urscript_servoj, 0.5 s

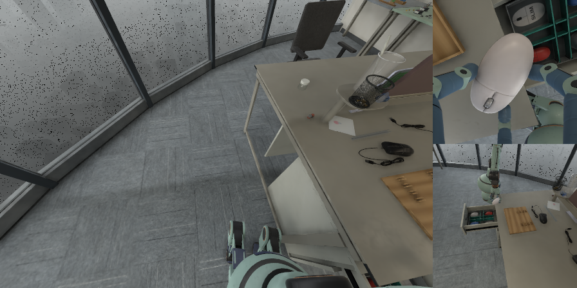R joints 79 33 91 15 55 127, 95 -528 310, 1 2 -100, -83 56 0, 64, tips 0 -44 147, 34 18 146, -34 19 146. Torso joints 146. Base. Head 9 57. Camera 53 221 845, 54 9 -84, 16 -99 0
servoj([1.3752, 0.5754, 1.5926, 0.2589, 0.9643, 2.2132])
rq_move(139)
set_thumb([0.000, -0.044, 0.147])
set_index([0.034, 0.018, 0.146])
set_middle([-0.034, 0.019, 0.146])
set_torso([0.146])
set_base([0.000, 0.000, 0.0000])
set_head([0.1597, 0.9895])

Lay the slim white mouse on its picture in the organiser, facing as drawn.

servoj([1.5426, 0.7532, 1.3950, 0.2427, 1.0082, 2.7030])
rq_move(167)
set_thumb([0.000, -0.027, 0.143])
set_index([0.029, 0.008, 0.144])
set_middle([-0.027, 0.006, 0.142])
set_base([0.000, 0.000, 0.0001])
